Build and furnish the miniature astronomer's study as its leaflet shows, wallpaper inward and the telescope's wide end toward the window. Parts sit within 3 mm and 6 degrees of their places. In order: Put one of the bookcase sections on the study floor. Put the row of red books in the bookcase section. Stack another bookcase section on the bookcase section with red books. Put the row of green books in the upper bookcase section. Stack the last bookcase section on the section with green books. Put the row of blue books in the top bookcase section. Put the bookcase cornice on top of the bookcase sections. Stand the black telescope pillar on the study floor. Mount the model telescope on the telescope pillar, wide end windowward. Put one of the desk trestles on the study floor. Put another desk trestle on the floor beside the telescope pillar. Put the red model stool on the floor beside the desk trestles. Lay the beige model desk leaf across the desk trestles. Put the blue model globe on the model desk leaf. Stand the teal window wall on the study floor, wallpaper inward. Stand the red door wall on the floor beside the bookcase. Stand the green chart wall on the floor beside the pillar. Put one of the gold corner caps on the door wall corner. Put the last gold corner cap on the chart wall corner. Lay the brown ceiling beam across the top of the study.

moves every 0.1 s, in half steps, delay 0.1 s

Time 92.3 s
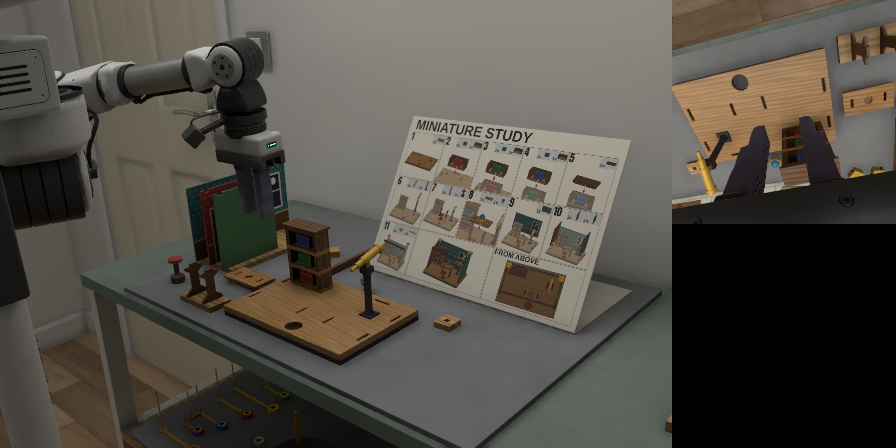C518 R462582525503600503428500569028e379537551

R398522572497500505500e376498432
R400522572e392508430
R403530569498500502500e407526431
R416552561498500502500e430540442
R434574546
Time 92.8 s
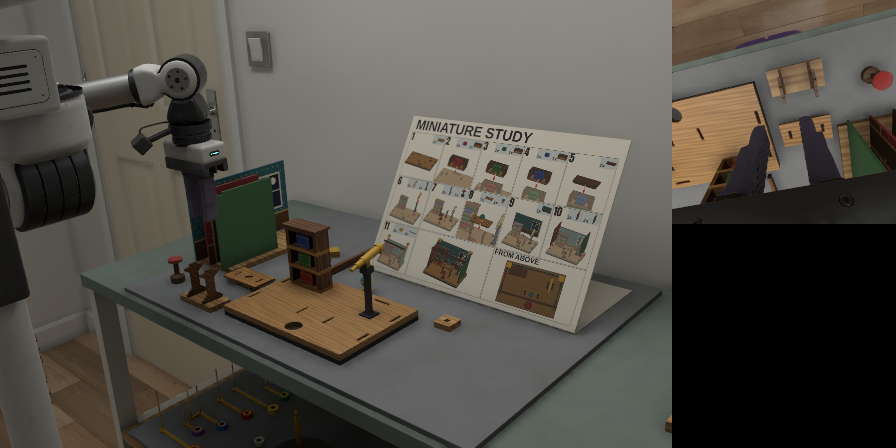C518 R439588541501600501428500569028e349542535

R463580526
R485568510500498502500
R498542502
R500518500
hold
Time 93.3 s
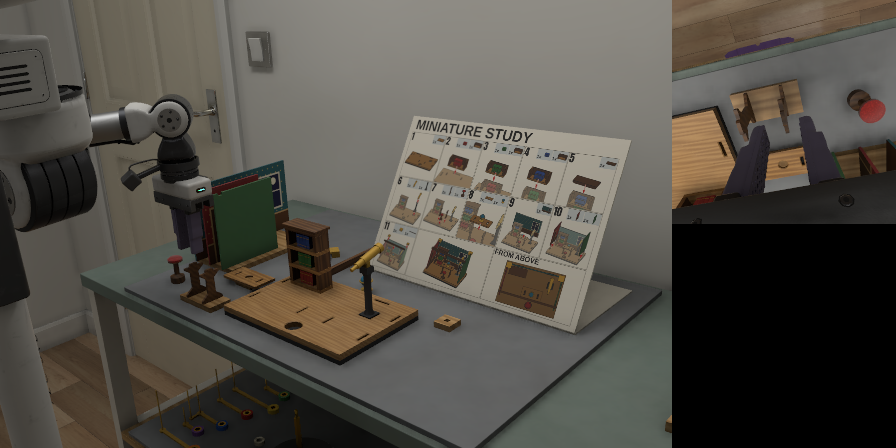C518 R430604548500600500427500569028e342552528

R500500500
hold
hold
R500522500
R502542500
R502556500
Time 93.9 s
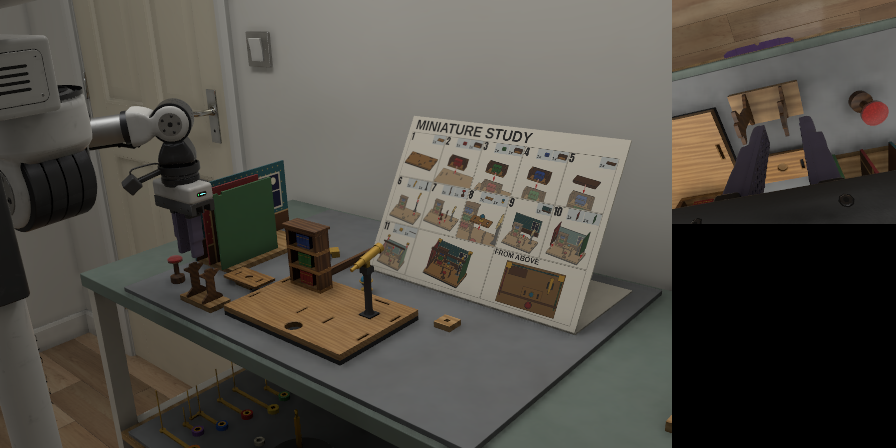C518 R430608548500600500427500569028e342553528

R500554500
R500542500
R500528500
R500514500
R500506500
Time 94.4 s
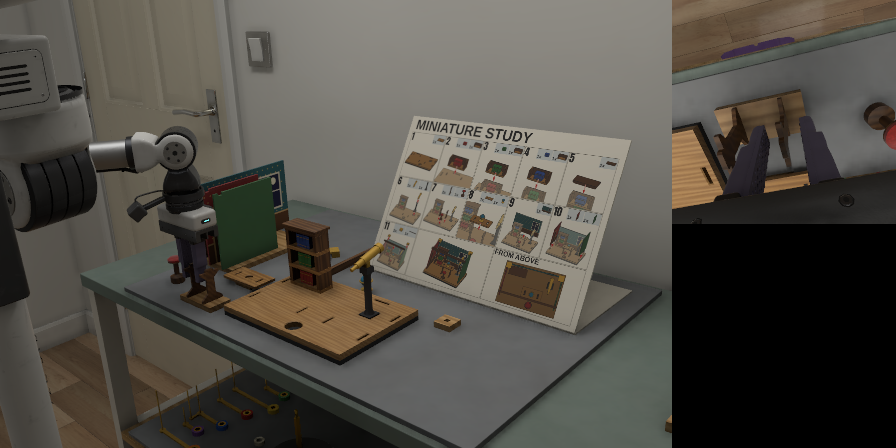C518 R430618548500600500427500569028e342558528

hold
R500500500500500500472
Re500510498
hold
hold
hold
